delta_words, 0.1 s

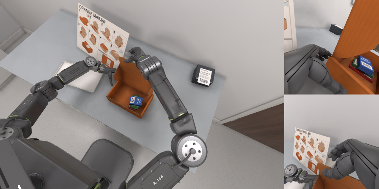R -55 531 414, -68 69 24, 35 2 94, 30, tips 13 18 105, 18 61 106, 4 61 105, -11 61 102, -24 63 92. L -134 792 427, 47 49 -74, -84 0 -54, 81, tips 12 11 103, 18 -89 104, 4 -90 105, -11 -90 102, -24 -88 86. Base. Camera 851, 2 92 39, 100 -2 0

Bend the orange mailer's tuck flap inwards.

R left 1 down 9 tipnear 1 tipleft 1 open 1t500500500i500500500m500500501r500500500l500501500 L right 3 near 2 cw 2t500500500i500500500m500500500r500500500l500500500 B500500500
